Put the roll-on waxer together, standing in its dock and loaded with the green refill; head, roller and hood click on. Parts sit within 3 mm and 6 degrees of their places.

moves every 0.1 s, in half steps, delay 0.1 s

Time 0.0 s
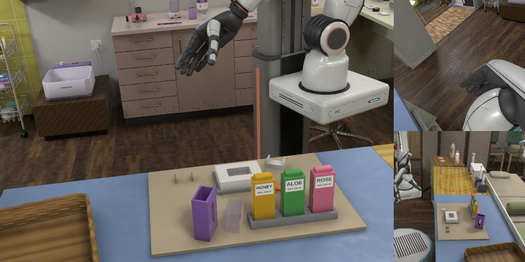C526 R494608591460568439440531574136t521485675i530648677m506649678r482650673l460647646e635519636

hold
B501505500
B502518500
R504498500 B503534500
B504544500
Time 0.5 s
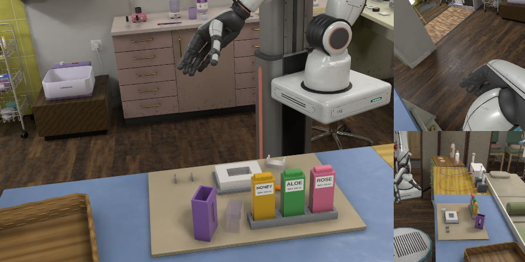C526 R497608593460568439440531574136t521485675i530648677m506649678r482650673l460647646e637519637

B504543499
B503533499
B501515500
hold
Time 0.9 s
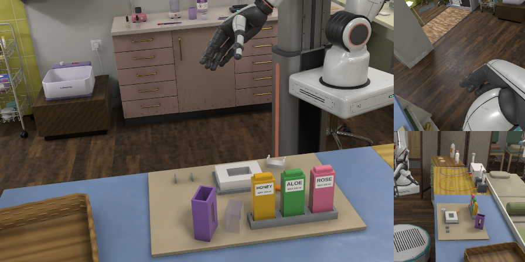C526 R513607600460568439440531574136t521484675i530648677m506649678r482650673l460647646e654520644

hold
hold
hold
hold
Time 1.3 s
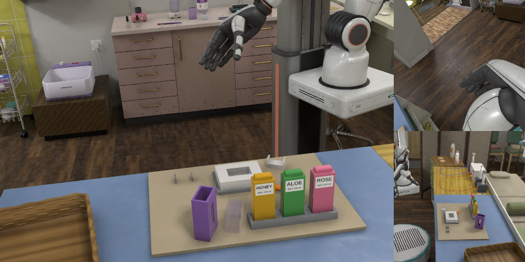C526 R513608600460568439440531574136t521484675i530648677m506649678r482650673l460647646e654519644

hold
R499500498
hold
hold
hold
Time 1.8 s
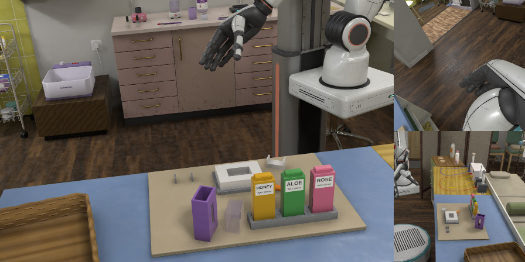C526 R513608600460568439440531574136t521484675i530648677m506649678r482650673l460647646e654519644

hold
Ri501500500m501500500r500478502l501493503
Ri503500500m502500500r500439488l503462509
Ri503500500m503500500r503413448l509419487
Ri503501500r504435425l509418448
Rr503472443l506452435
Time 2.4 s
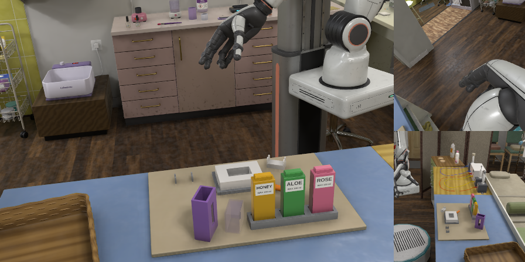C526 R513608600460568439440531574136t521485675i532648677m508649678r483584657l464602654e654519644

Rl501490458
Rl500503482
R499500498t500501501i500498501m500498500r500501494l501502493
R495500483504496499500t500507502i500493501m500493500r500501494
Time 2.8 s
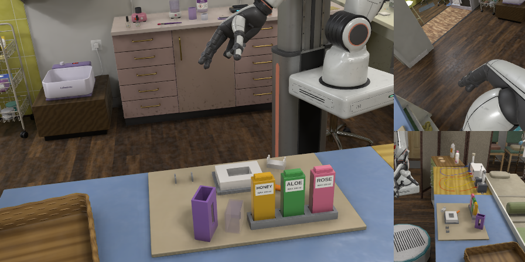C526 R513608600460568439440531574136t521484675i534648677m509649678r486556600l469554589e654519644

R488498460507492495500t500512502i500488501m500488500
R479498433510488494500t500513501i500489500m500488500
R474500413514486492500t500510500i500490499m500488500
R476504402516484491500i500490500m500488500
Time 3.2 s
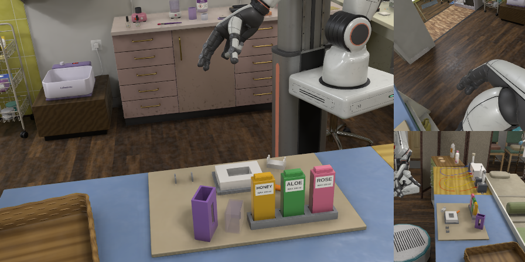C526 R511608592465572440437529572121t521494677i534636678m509638678r486557594l470556585e646517644

R477504395517482493500i500489500m500488500
R481504393517482495500t500501498i500488500m500488500
R483506393518484497500t500508499i500489500m500488500
R486508396516486498500t500510500i500495500m500495500
